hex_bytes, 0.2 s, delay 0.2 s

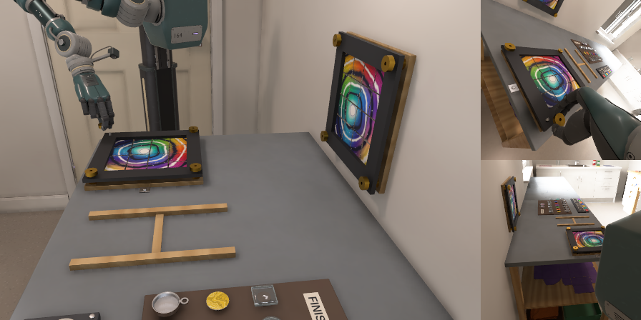R -373 383 956, 1 100 0, 61 -1 -79, 19, tips 15 29 124, 24 61 125, 7 65 125, -10 43 56, -22 42 51. Base. Camera 452, 1 46 89, 100 -2 0

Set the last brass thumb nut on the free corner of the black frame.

8877F48518107EF803F50800800800800800800800800800800800800800800800800800800
